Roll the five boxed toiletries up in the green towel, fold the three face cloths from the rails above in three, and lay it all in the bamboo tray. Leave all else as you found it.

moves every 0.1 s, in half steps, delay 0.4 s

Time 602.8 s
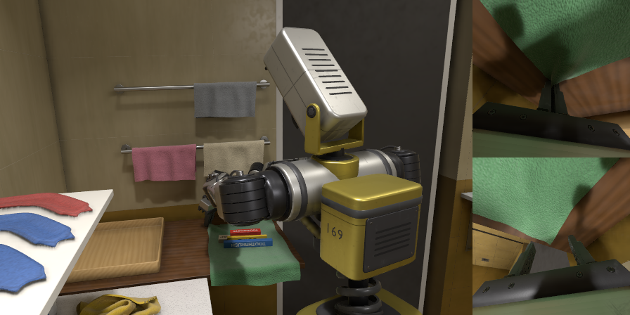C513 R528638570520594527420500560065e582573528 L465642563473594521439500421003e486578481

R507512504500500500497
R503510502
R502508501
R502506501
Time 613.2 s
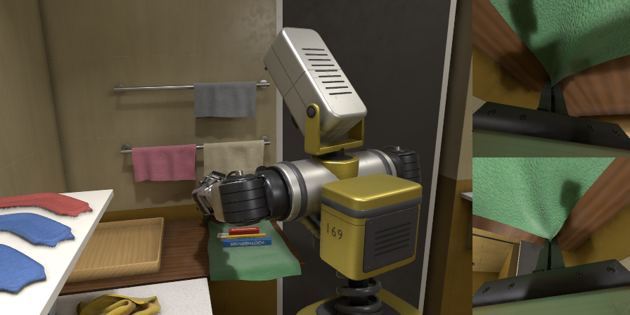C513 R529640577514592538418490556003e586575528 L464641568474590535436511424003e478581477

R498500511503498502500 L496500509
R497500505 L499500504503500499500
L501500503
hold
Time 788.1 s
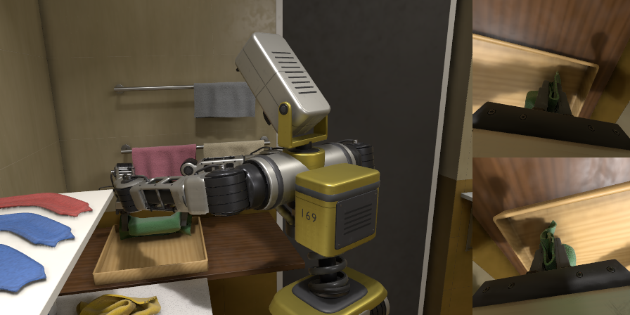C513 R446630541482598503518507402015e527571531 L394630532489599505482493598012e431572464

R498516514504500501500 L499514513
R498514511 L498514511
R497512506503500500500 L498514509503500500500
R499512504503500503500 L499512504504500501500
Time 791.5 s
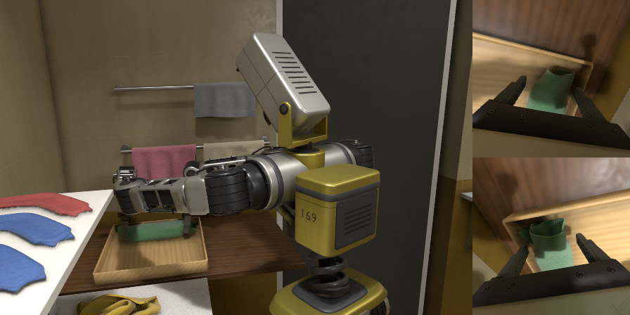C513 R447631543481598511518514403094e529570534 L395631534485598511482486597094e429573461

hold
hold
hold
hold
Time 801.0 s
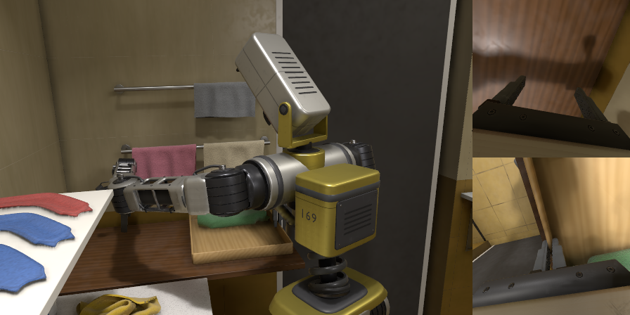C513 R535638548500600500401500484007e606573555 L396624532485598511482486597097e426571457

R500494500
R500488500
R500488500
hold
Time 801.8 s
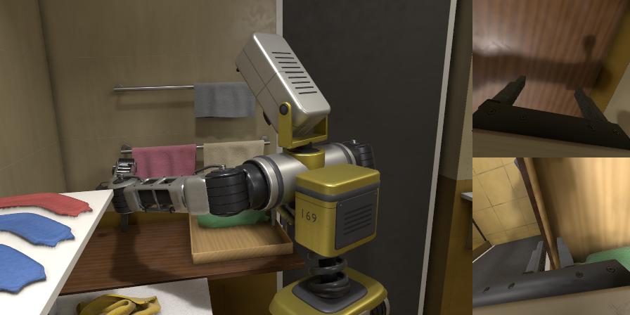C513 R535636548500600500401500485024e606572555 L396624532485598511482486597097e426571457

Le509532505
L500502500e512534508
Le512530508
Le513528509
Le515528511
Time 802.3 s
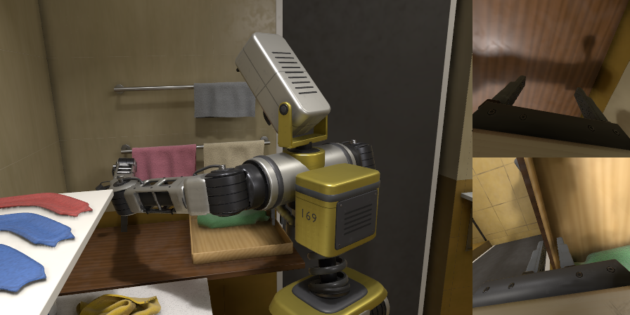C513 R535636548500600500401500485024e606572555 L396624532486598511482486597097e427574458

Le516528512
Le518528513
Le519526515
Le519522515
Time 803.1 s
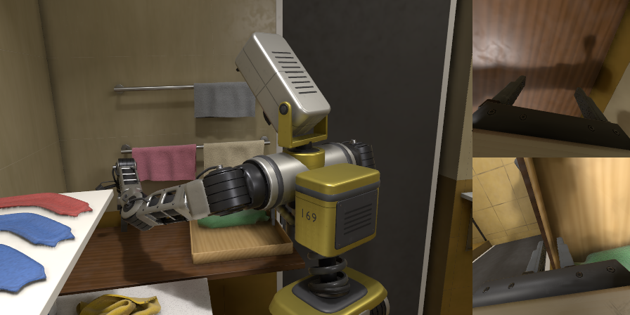C513 R535636548500600500401500485024e606572555 L396624532486598511482486597097e434586462

R500484500500500500503 L501492501501500499495
R500476500 L503486500503500500500
R499470499 L504484501
R499466499499498499500 L504482501504502501500
R499466499501496499503 L506478503506502503496
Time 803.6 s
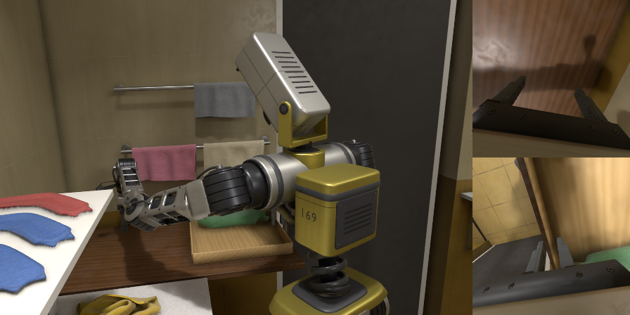C513 R535635548500600500401500485024e606572555 L396624532486598512482486597094e434586463

R496466502506486500500 L506478503509500502500
R493468502511474500500 L506476505511500502496
R487468502514466499500 L507474507514500502500
R482470499514466499504e479480508 L507470507514500502496e500512492
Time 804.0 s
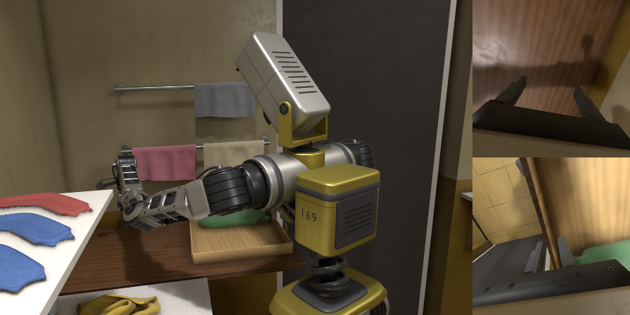C513 R534628548500600500401500484030e606569556 L397620532485598515483483597088e434586461

R476470500513466501500 L509470508514500502500
R473470500514466499500 L510470509514500502497
R470470500514468499500 L509468508514500502500
R467472497514468499504 L509468508514500502497
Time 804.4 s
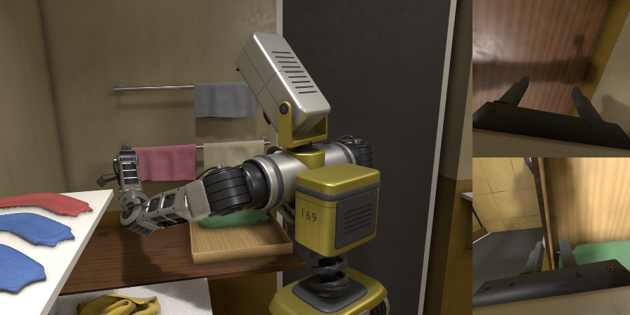C513 R532621548500600508406502465034e603566557 L398615533483596523483474595080e433588458

R465472497513466501500 L509468508514500502500
R463470496513466501500 L509468508514500502497
R462470497514468499500 L509468508514500502500
R462468497514468499503 L510468509514500502500
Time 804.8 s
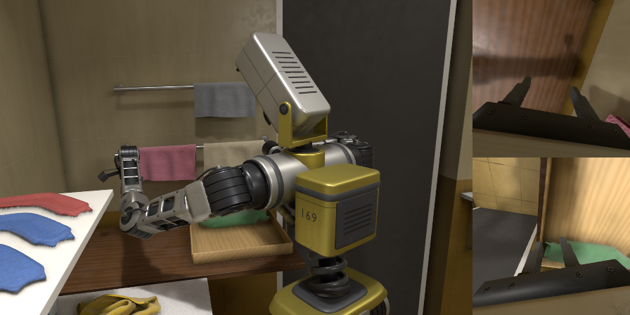C513 R526615548497598518418507444038e597563558 L400608535482593533484464592074e433590457

R462468497515468498500 L509468508514500502500
R463466499518470495500 L509468508514500502495
R462466500521474492500 L510470507514500502500
R460466502525476490503e449462496 L510470507514502502500
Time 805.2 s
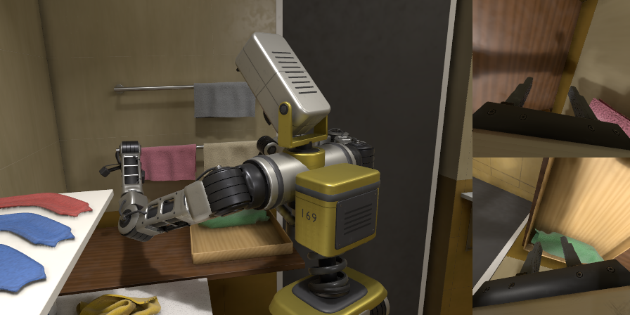C513 R518609547491596526434514426041e589559559 L402601537480588543484454587071e432591455

R460466502525476490500e449466494 L509468505514502502500
R458462502525476490500e447466489 L507468507516500501496
R453462503525476490500 L510468507517500502500
R451462503525476490500 L510470507516500504500
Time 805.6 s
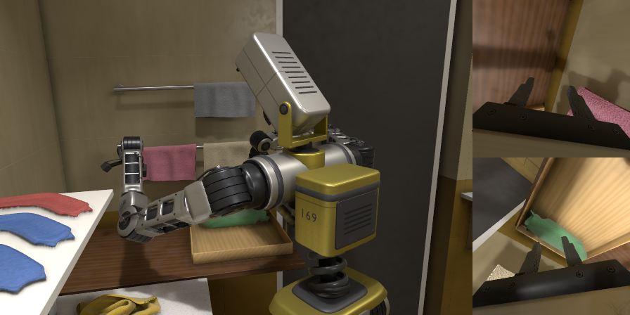C513 R511602547489593536450526417041e582556559 L404595538479583551485446583066e432591454

R451462503525476490500 L509468505514500502500
R449462505525474490504 L509468505514500502496
R446462505525474490500 L510468507514500502500
R444462505524476492500 L510470507514502502500
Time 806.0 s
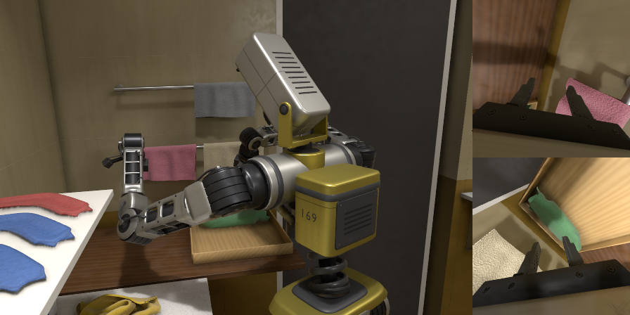C513 R501593548487584552470547417044e568546556 L406587540478576562487435575062e432593453

R442460504524476492500 L510468507517502502500
R441460502525476490500 L507468507517500502496
R439460504525476490500 L507466507514500502500
R438460505525476490503 L510466507514500502500
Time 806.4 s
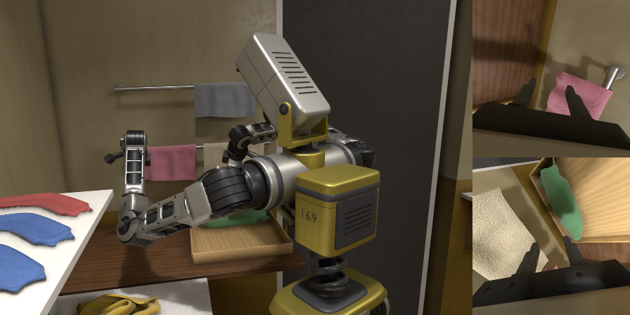C513 R491586549483576563487561422048e561542553 L408581541476569568488428569058e432593453

R431456504525484496500 L512462508519500503500
R424450503526492505500 L510460509521500503500
R415450503526496507500e444480451 L509458511521500503500
R412450504526496507500 L509458511521500503496
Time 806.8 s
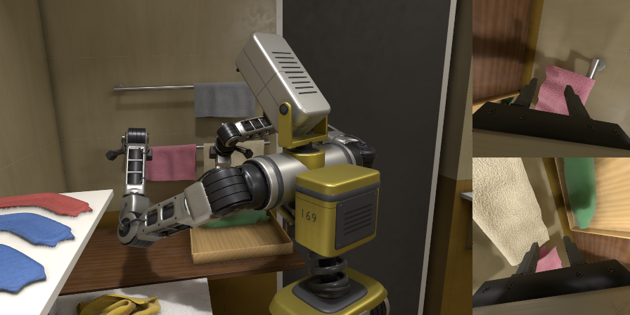C513 R478578550477565572505575434048e552537548 L410574542476561576489421560054e433594453

R422454507526496507500 L508462512521500503500e512512508
R435462511524498506500 L505472515520500505500
R455478519517498505500 L504482520516500504500
R475492524510498504500 L501492520
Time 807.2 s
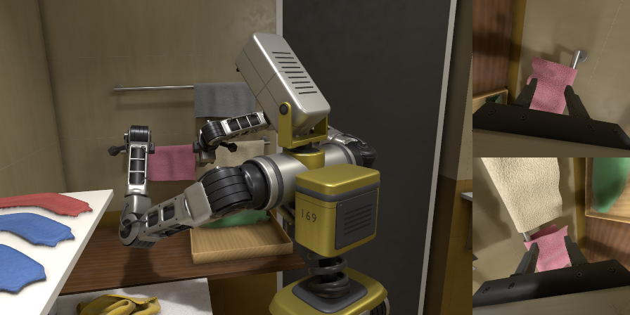C513 R460566551470549582509587452051e539532537 L412565545474547585491412546054e434595453

R488502527 L498502523503500500500
R493504526 L498504526
R495504520 L497504521
R496504513 L496502516
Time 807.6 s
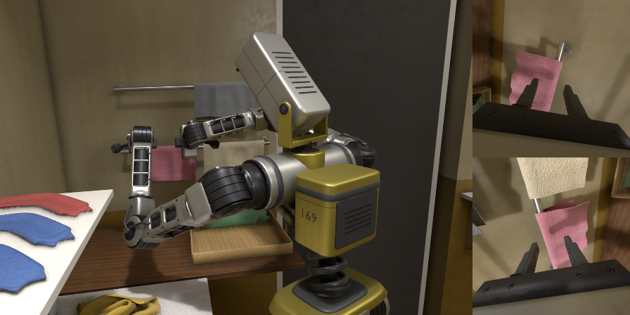C513 R448560554468535588507593465051e533532531 L413559548474535590493406535050e436597455

R497504506 L498502509
hold
hold
hold
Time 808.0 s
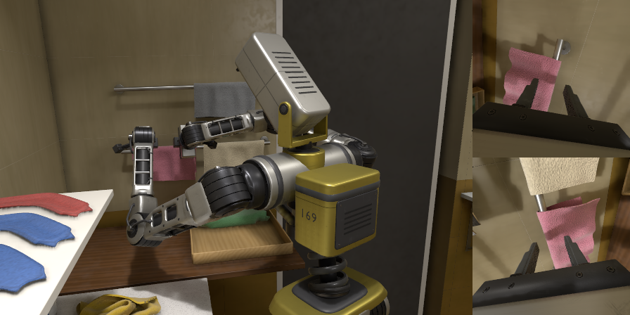C513 R446560559467534588506594466051e533534532 L413560553474534590493406534050e437596458

R503500506500500500497 L502504504500500500497
R503502511 L502506510500500500496
R502504518501500501493 L504508517501500501496
R501506520501500501491 L504508520
R501506520 L502510521500500500496
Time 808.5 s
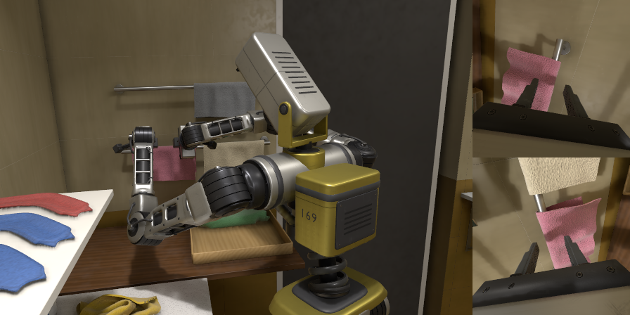C513 R446561559467534588506594466051e533534532 L412560554474534590494406534050e437596458

R498506520 L498508520
R498508520 L498508517
R498508517500500500497 L498508517500500500497
R498508511 L498506511
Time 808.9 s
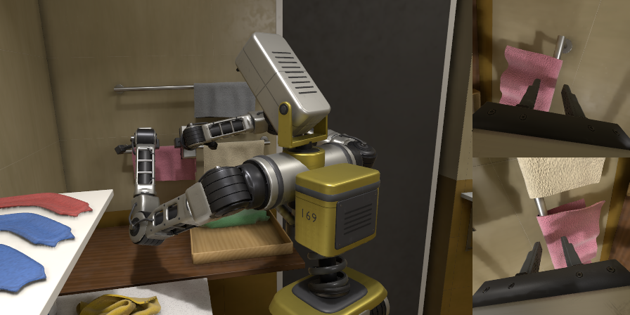C513 R446561562467533588506594467039e534535533 L413562557473534590494406533043e438596459

R499508504 L499508504
R500508500 L500508500
R499506499 L500506500
R500506500 L500506500
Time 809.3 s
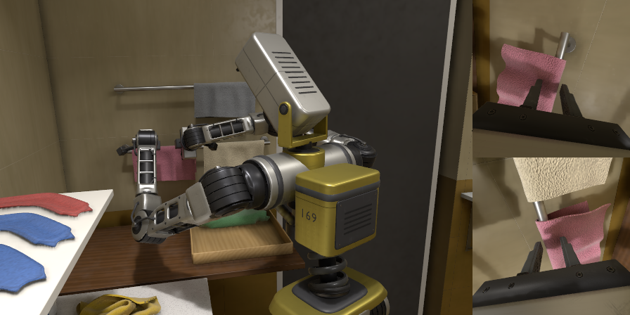C513 R446563567467533588506594467036e534536535 L413564561473534590494406534036e439596461

hold
R500504500
hold
hold
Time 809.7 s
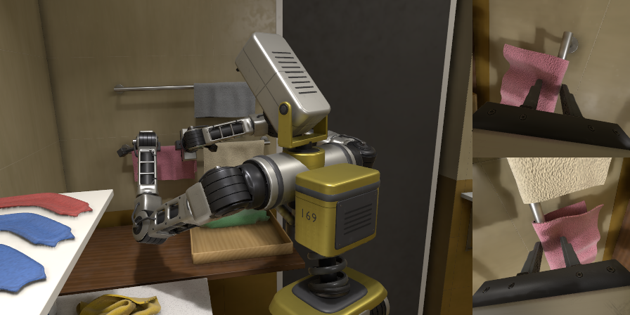C513 R446564567467533588506594467036e534537535 L413565561473534590494406533036e439596461

hold
hold
hold
hold
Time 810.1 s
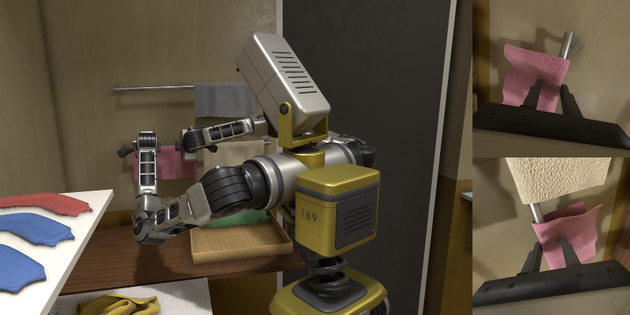C513 R446565567467533589506594467036e534537535 L413565561473534590494406533036e439596461

hold
hold
hold
hold
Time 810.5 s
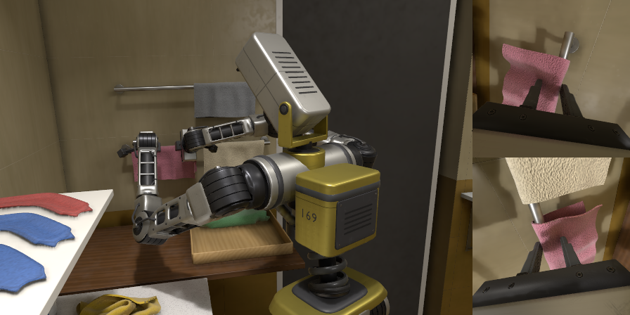C513 R446565567467533589506594467036e534537535 L413565561473534590494406533036e439596461

R499504504 L499504504
R498506509 L498506509
R498508511 L498506511
R498508511 L498508511
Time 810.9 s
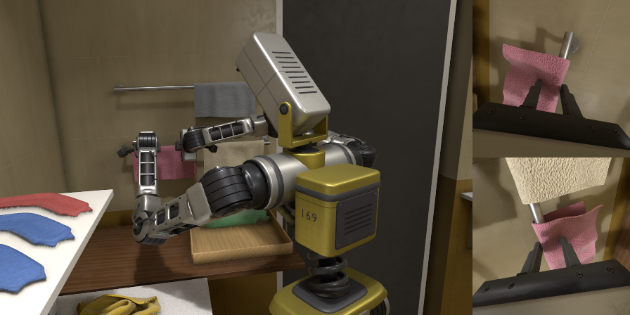C513 R446565567467533589506594467036e534537535 L413565561473534590494406533036e439596461

R499508510e499498499 L498508511
R498508509 L498506511
R496508510 L498506511
R496508510 L496508513
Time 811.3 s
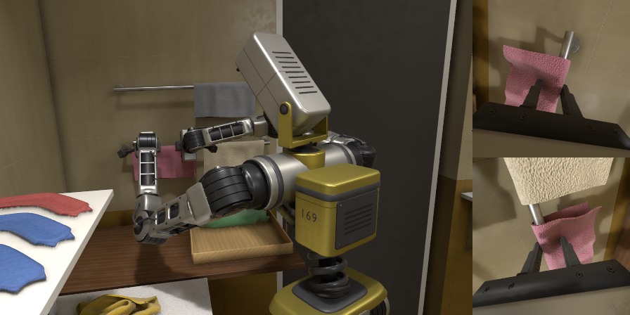C513 R446565569467533589506594467036e534538535 L412566563473533590494406533036e439596461

R498508511 L498508514
R498508511 L498508511
L499506507
hold
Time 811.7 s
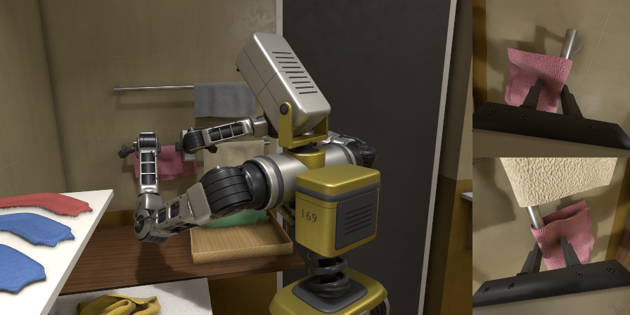C513 R445566571467533589506594467036e534538535 L412567565473533590494406533036e440596463

hold
hold
hold
hold
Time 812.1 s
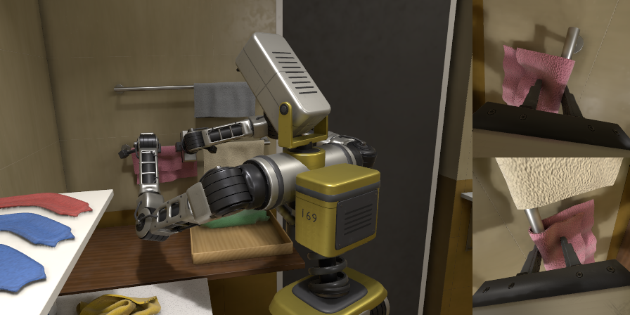C513 R445567573467533589506594467036e534539535 L412567567473533590494406533036e440595464

hold
hold
hold
hold
